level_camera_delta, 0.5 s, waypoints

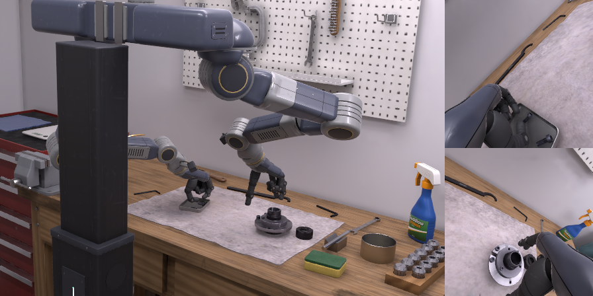R 146 567 1581, 0 100 0, 80 0 60, 96, tips 15 -12 123, 23 104 125, 6 106 125, -10 40 66, -22 39 60. L -43 660 1786, 9 99 8, -75 12 -65, 6, tips 18 -32 107, 18 -62 108, 6 -43 74, -10 -40 66, -21 -39 59. Base. Camera 677, 1 26 97, 100 -4 0

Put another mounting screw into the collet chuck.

R500500500t500499501i500502499m500500500r500500500l499500501 L499515501500500500499t500500500i500500500m500500500r500500500l501500499 B500500500
